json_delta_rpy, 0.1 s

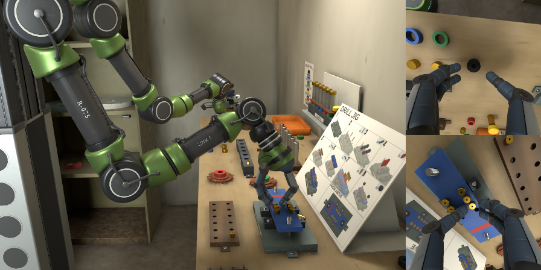R 570 -110 83, 0 1 -100, -87 50 0, 19, tips 0 -19 145, 12 18 147, -12 17 146. L 485 655 58, 1 0 -100, 4 100 0, 45, tips 0 32 145, 12 -31 147, -12 -31 147. Base. Camera 372 -987 531, 2 96 -29, 100 -3 -4

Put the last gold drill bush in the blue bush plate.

{"right": {"position": {"x": -9.2, "y": -4.6, "z": 6.6}}}
